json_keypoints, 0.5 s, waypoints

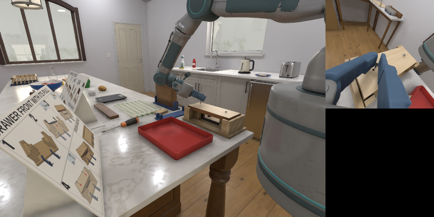R 544 -140 132, -59 -65 -48, -76 65 6, 7. Base. Camera -5 560 374, 75 -58 -33, -62 -78 -2
{"arm": {"points": [614.8, -62.2, 189.5, 554.6, -148.9, 130.8, 533.7, -131.1, 132.4]}, "base": [0.0, 0.0, 0.000]}

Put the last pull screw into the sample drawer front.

{"arm": {"points": [615.0, -61.9, 181.6, 554.1, -147.9, 122.9, 534.9, -131.7, 124.4]}}
